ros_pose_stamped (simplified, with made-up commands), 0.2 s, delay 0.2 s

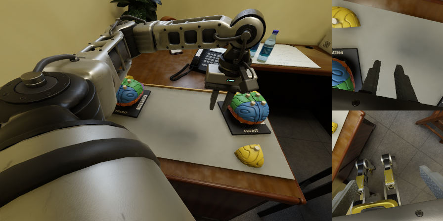R 299 -164 1103, 0 0 -100, 0 -100 0, 110. L 397 227 940, 0 0 -100, -68 73 0, 26. Base. Head 54 45. Camera 87 66 1232, 41 58 -71, 81 -58 0
right_pose: {position: {x: 0.2992, y: -0.1644, z: 1.1031}, orientation: {x: 1.000, y: 0.000, z: 0.000, w: 0.001}}
right_gripper: {position: 0.1100}
left_pose: {position: {x: 0.3973, y: 0.2270, z: 0.9400}, orientation: {x: -0.366, y: 0.931, z: 0.002, w: 0.001}}
left_gripper: {position: 0.0256}
base: {forward: 0.0000, left: 0.0000, turn_left: 0.000}
head: {pan: 0.948, tilt: 0.784}

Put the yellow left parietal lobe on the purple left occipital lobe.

right_pose: {position: {x: 0.2993, y: -0.1646, z: 1.1029}, orientation: {x: 1.000, y: 0.000, z: 0.000, w: 0.000}}
left_pose: {position: {x: 0.4473, y: 0.1259, z: 0.9109}, orientation: {x: -0.319, y: 0.948, z: 0.001, w: 0.001}}
